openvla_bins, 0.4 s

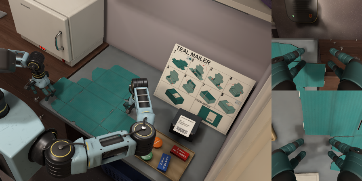R 6 110 1395, -5 59 80, -82 -48 30, 60, tips 19 -39 126, 19 37 125, -19 37 125, -19 -37 125. L -464 18 1424, -7 68 73, -83 -45 33, 60, tips 19 39 126, 19 -37 125, -19 -37 125, -19 37 125. Base. Camera 1139, 9 -67 -74

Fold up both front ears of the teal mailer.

75 152 95 143 100 153 69 128 135 122 128 123 124 128 123 124 128 133 124 148 135 118 106 151 104 70 128 121 123 128 133 124 128 133 124 128 123 124 128 128 128
